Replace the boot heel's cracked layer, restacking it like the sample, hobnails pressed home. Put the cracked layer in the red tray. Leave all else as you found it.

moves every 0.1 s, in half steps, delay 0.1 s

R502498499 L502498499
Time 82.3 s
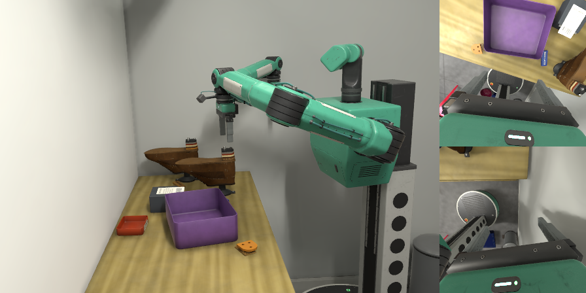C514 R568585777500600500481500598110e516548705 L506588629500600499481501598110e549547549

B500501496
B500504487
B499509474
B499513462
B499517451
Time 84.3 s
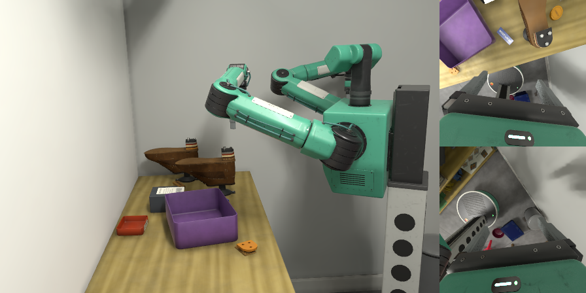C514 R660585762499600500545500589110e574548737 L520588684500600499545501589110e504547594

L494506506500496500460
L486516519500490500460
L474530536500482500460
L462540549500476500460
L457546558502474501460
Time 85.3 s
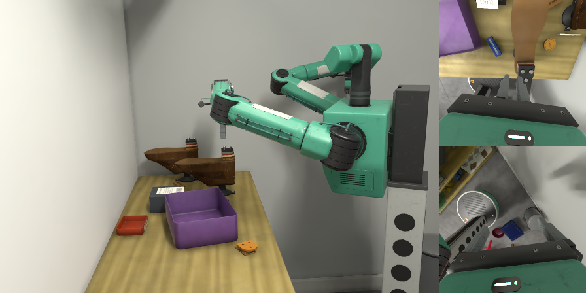C514 R659585762499600500545500589110e574548737 L502606707500600499510501599016e507557613

L469534541502480501500
L480520525502488501500
L491508510
L498500501501498502500
hold
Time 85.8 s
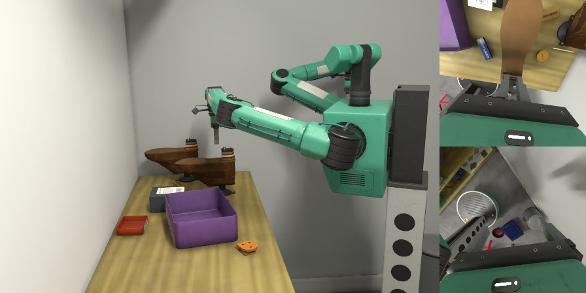C514 R659585762499600500545500589110e574548737 L496613715500600499498501600016e511563623

hold
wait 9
L504496495
hold
hold
hold
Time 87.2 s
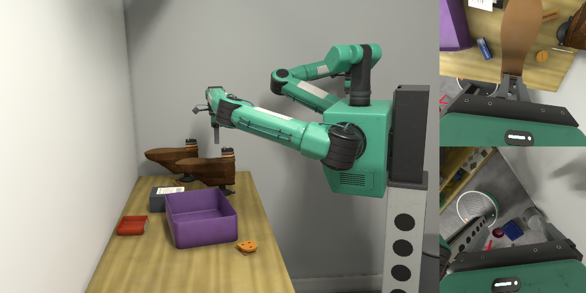C514 R659585762499600500545500589110e574548737 L496613715499600500497500600016e511562623

L515502492
L531508487501500498500
L541510481
L541514481
L527518487e495502494
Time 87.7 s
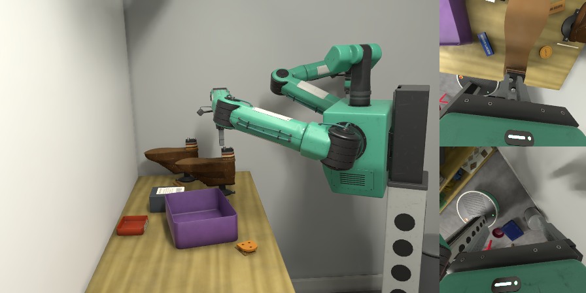C514 R659585762499600500545500589110e574548737 L502615713500600500497500600016e510562620

L512522493
L505522497
L501522498
L501514496
L501504496
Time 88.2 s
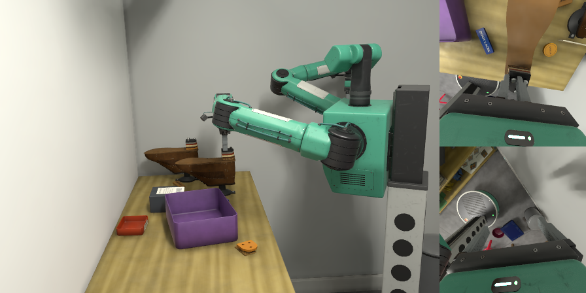C514 R659585762499600500545500589110e574548737 L505621712500600500497500600016e508564619

L501502496
hold
L501502496500500500484
hold
L502502492498500499500
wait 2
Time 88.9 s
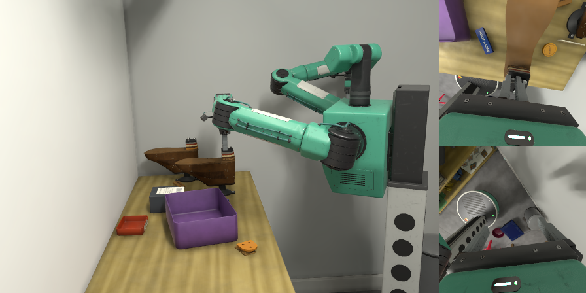C514 R659585762499600500545500589110e574548737 L505621712500600500497499600011e508564619

hold
L502494494
L502486494
L501480496
L502476494
hold
L503496497
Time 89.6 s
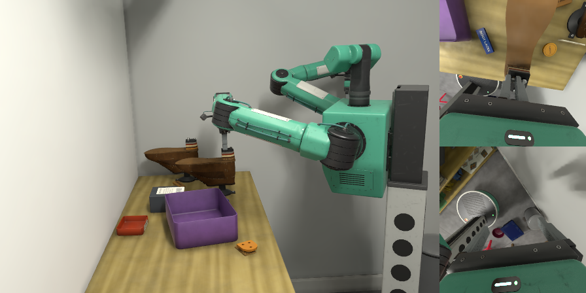C514 R659585762499600500545500589110e574548737 L505618712500600500497500600011e509563619

L500510500
L500512500
L501506498
hold
hold
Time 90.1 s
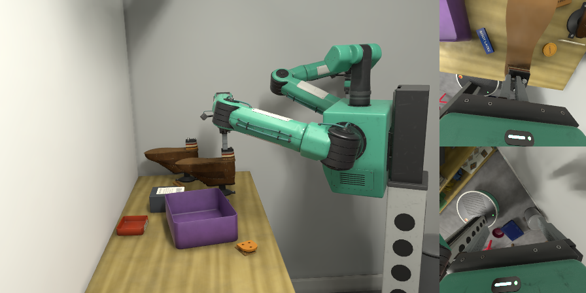C514 R659585762499600500545500589110e574548737 L505620712500600500497500600011e509563619

hold
L501500496500500500510
L501500496500500500505
L501498496
hold
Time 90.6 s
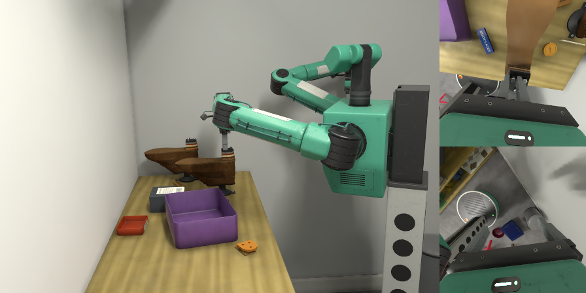C514 R659585762499600500545500589110e574548737 L505620712500600500497500600016e509563619

L501496498
L501484498
L501472502
L502476521
L502490536
L502508528
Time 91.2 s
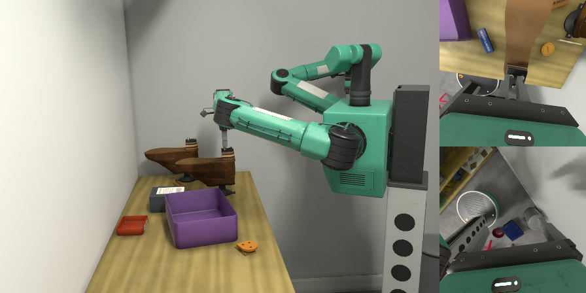C514 R659585762499600500545500589110e574548737 L505616714500600500497500600016e510562622

L500520508
L499524498
L499520496
L501512496
hold
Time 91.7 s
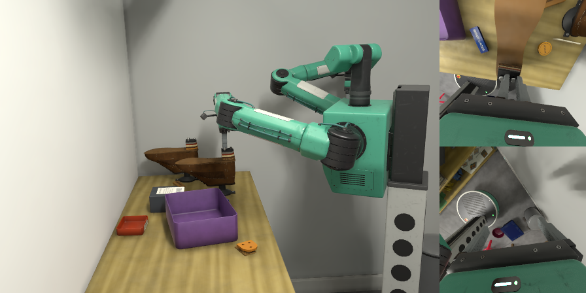C514 R659585762499600500545500589110e574548737 L505621718500600500497500600015e512565626

hold
hold
L501504498500500500485
hold
hold
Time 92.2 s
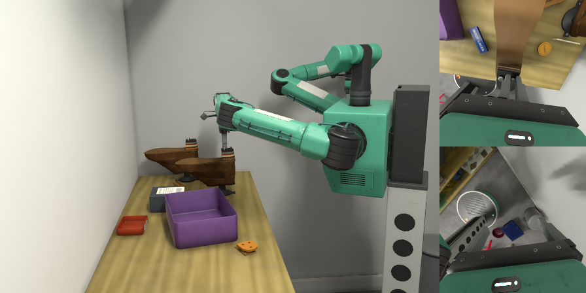C514 R659585762499600500545500589110e574548737 L505621719500600499497501600011e512565626

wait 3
L502494494
L502486494
L502480494
L502476494
hold
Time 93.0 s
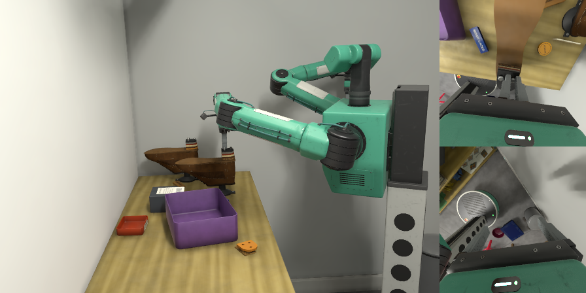C514 R659585762500600500545500589110e574548737 L504619719500600499497501600011e512564626

L501502498
L500510500
L501510498
L503506497
hold
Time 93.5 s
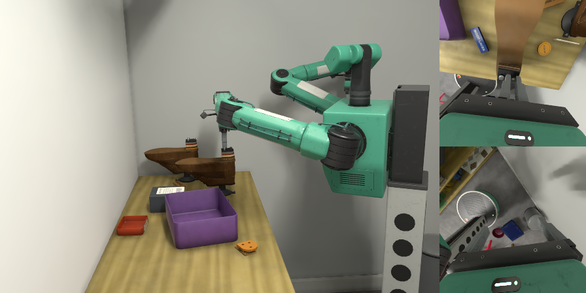C514 R659585762499600500545500589110e574548737 L505619719500600499497501600011e512565626

hold
L501498496
L501498496501500498510
L501498496500500500505
hold
L502498494500500500500
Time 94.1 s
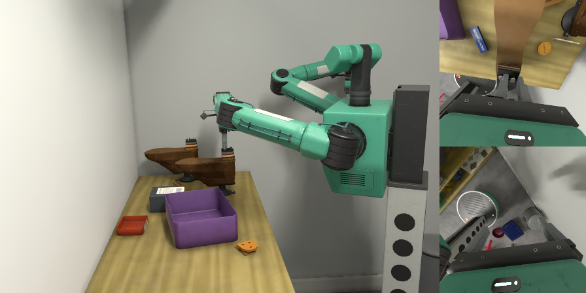C514 R659585762499600500545500589110e574548737 L505620719500600500497500600015e512565626

L501494496
L503482497
L510472495
L527478485
L542492477
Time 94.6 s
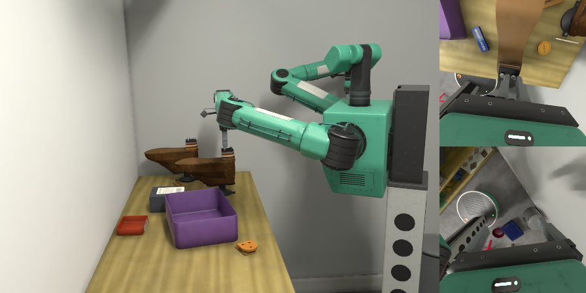C514 R659585762499600500545500589110e574548737 L506617718500600500497500600016e512563625

L535506481
L515518492
L503524497
L502524499
L501514496
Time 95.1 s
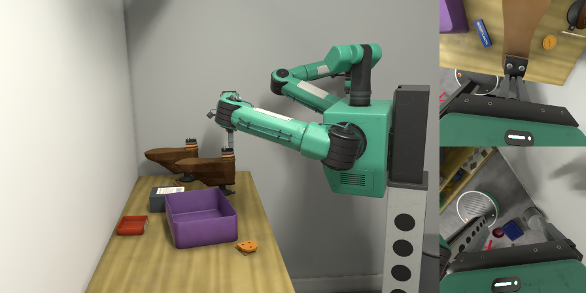C514 R659585762499600500545500589110e574548737 L512619716500600500497500600016e511563623

hold
hold
hold
L501504496500500500485
hold
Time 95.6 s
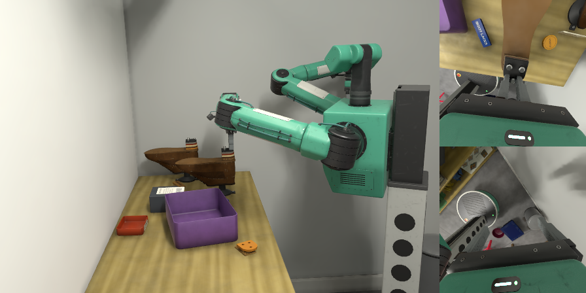C514 R659585762499600500545500589110e574548737 L512621716500600500497500600012e510564623

hold
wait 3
L501494496
L501486496
L501480496
L502476494
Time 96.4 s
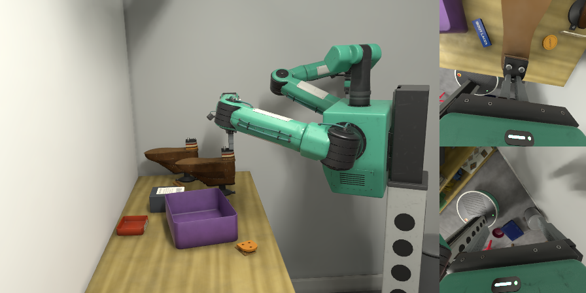C514 R659585762499600500545500589110e574548737 L512619716500600500497500600011e511563623

hold
L501502498
L500508500
L501510498
L501506496
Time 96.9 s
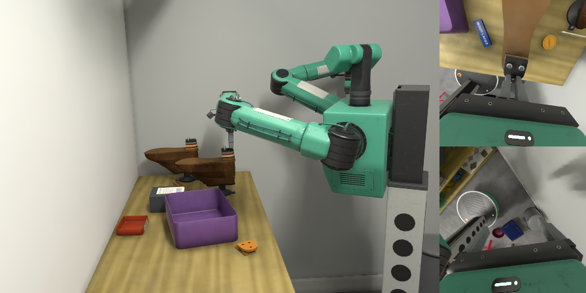C514 R659585762499600500545500589110e574548737 L512619716500600500497500600011e511563623

hold
hold
L501498496500500500540
L501498496500500500540
L501498496500500500540
L503498497500500500531
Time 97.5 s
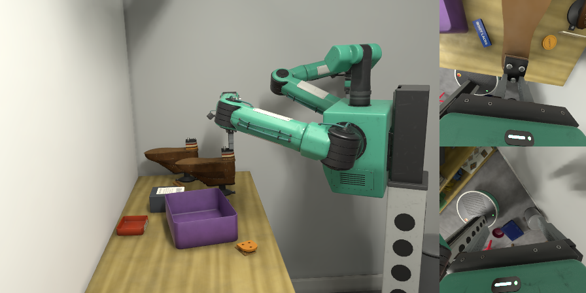C514 R659585762499600500545500589110e574548737 L512620716500600500497500600047e510564622

hold
hold
L494502498
L484510497
L478520497
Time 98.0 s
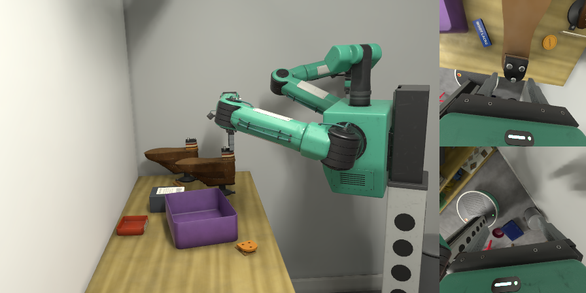C514 R659585762499600500545500589110e574548737 L512620716500600500497500600067e511564623

L474528496
L480532496e499514504
L489530496
L497520497
L501508498
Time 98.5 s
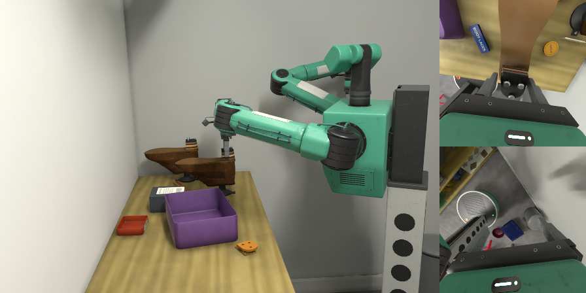C514 R659585762499600500545500589110e574548737 L506628715500600500497500600067e510567623

hold
hold
hold
L501498496500500500460
L501498496500500500460
L501498496500500500460
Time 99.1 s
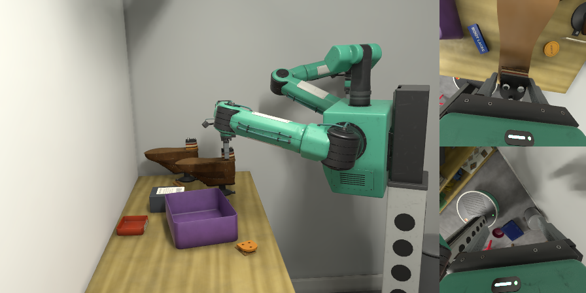C514 R659585762499600500545500589110e574548737 L506629716500600500497500600059e510568623

L501498496500500500490
L501498498500500500490
L501498498500500500490
hold
L501498496
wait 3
L501488496
L501476496
L501464498
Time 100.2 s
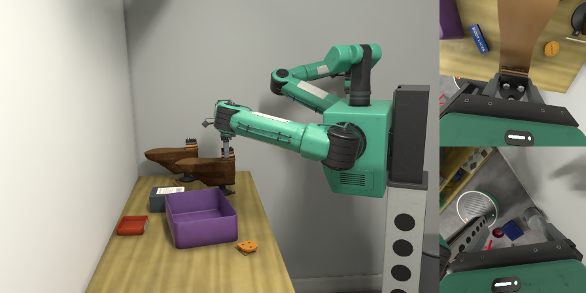C514 R659585762499600500545500589110e574548737 L506628715500600500497500600055e510568623

L501456498
L501452496
L497454495
L480470496
L463484497
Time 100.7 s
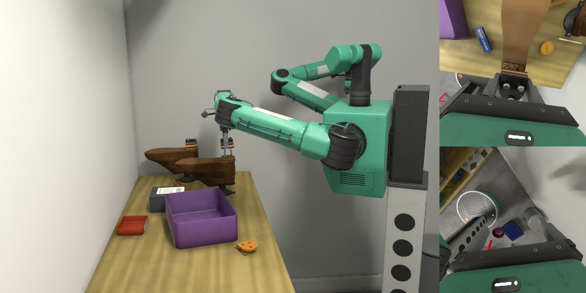C514 R659585762499600500545500589110e574548737 L505617715500600500497500600055e511563622

L457494497
L457498495502500501500
L457500495
L456502495
L463512497
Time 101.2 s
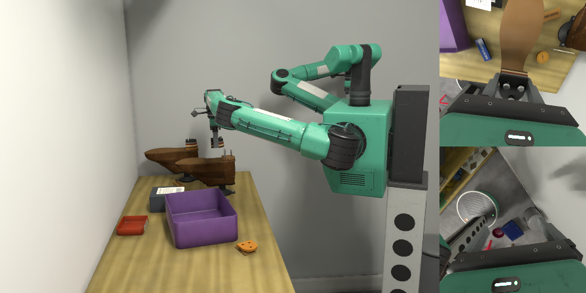C514 R659585762499600500545500589110e574548737 L494616715500600500497500600055e511564623

L473526498
L486536498
L497538497
L501536496
L501528496
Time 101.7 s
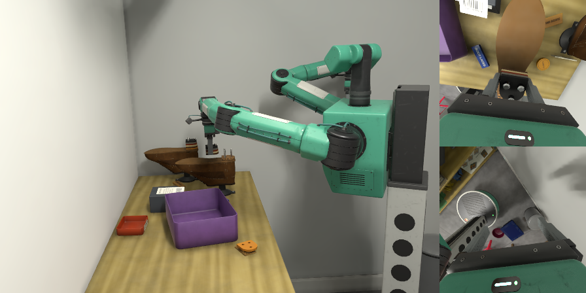C514 R659585762499600500545500589110e574548737 L488625715500600500497500600055e510569624

L501522496
L501516496
L501512498
L501510498
L503506497
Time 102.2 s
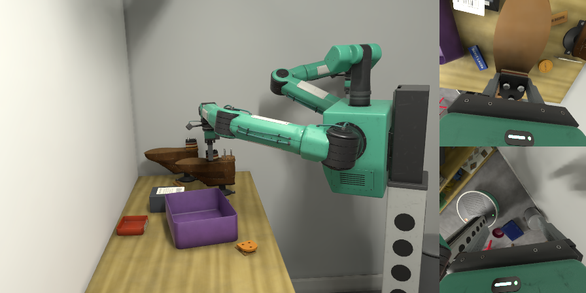C514 R659585762499600500545500589110e574548737 L488631715500600500497500600055e510572624

L501500496
hold
hold
L501500496500500500515
hold
hold
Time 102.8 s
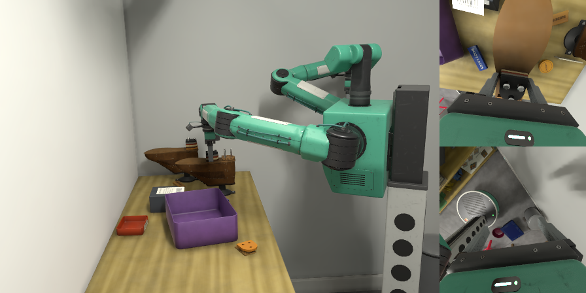C514 R659585762499600500545500589110e574548737 L488632715500600500497500600070e510572624

hold
L502496499
L511490497
L524484497
L542484498
L555488498
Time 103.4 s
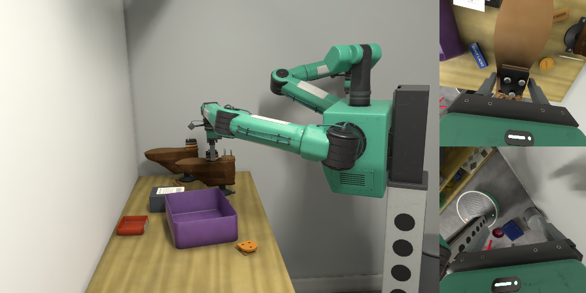C514 R659585762499600500545500589110e574548737 L492630715500600500497500600070e509571624

L559496497
L553502497
L542506498
L530506499
L516504496
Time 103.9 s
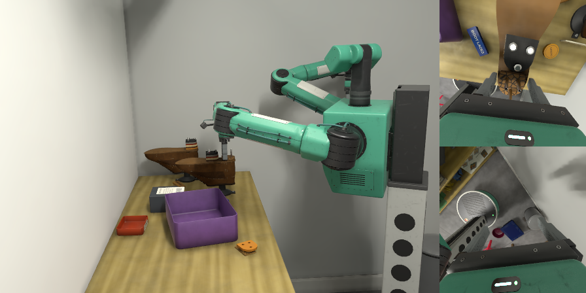C514 R659585762499600500545500589110e574548737 L505630716500600500497500600070e509570622

hold
hold
L501498498
L501498498500500500460
L502498499500500500460
L501498496500500500460
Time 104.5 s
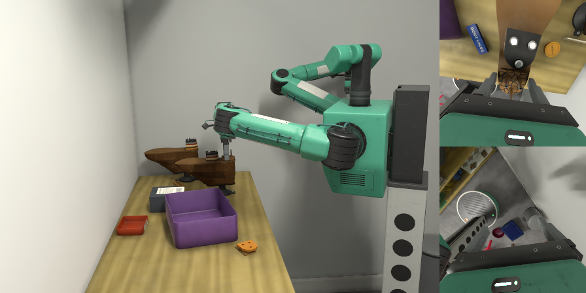C514 R659585762499600500545500589110e574548737 L506631716500600500497500600069e509570623

L501498496500500500490
L501498496500500500490
L501498498500500500490
hold
hold
L501498496
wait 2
L501482496
L501464498
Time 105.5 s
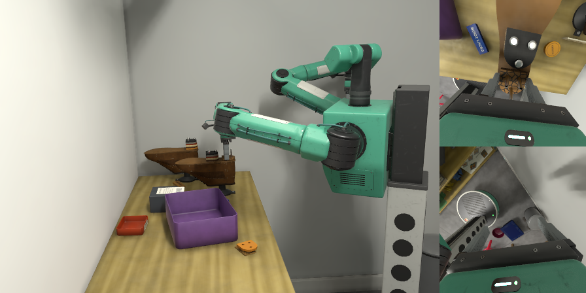C514 R659585762499600500545500589110e574548737 L506631716500600500497500600057e509570623

L501446498
L501436496
L493436488
L482442478e500470487
L457462457e486480464
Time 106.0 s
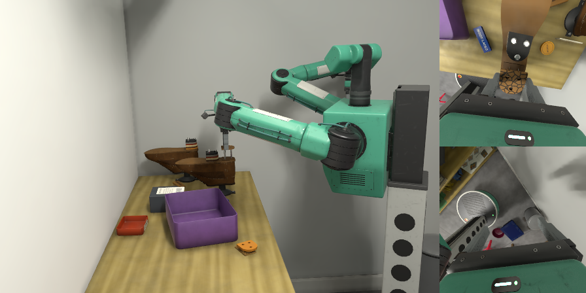C514 R660585762499600500545500589110e574548737 L505617715500600500497500600057e510563622

L435482440500502500500e474494448
L426492429500504500500
L424494427
L424496427500502500500
L424500428500502500500
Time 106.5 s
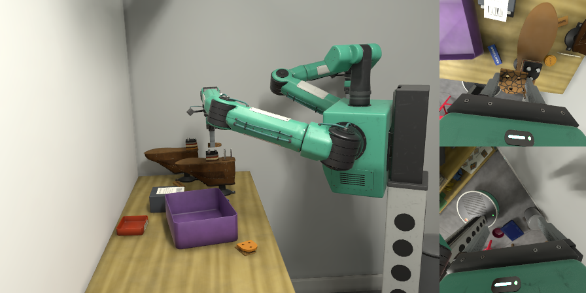C514 R659585762499600500545500589110e574548737 L489612700500600500499500600057e504560608

L424508428500502500500
L426518429500502500500
L426526429500502500500
L427532432500502500500
L430536435499502502500
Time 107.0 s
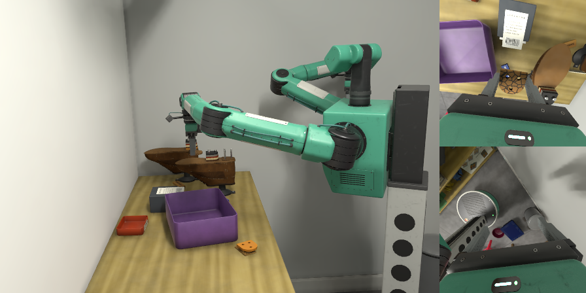C514 R659585762499600500545500589110e574548737 L469616681500600500501500600057e498564592

L430536435499502502500e490520464
L429536432e492520466
L431536433500502500500e492524470
L429538432500504500500e492528477
L428536434e496526478
